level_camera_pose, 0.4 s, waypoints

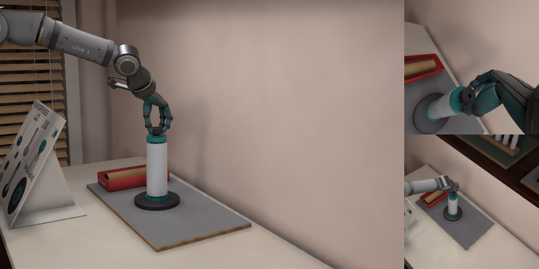R -123 255 1192, -1 100 0, 68 1 73, 29, tips 11 19 104, 19 60 105, 3 60 105. Base. Camera 1241, 0 22 98, 100 -1 0
R469564548499600500568501573029t500500500i500500500m500500500 B500500500

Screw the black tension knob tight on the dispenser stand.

R469564548499600500598500479013t503517495i499488497m500495498
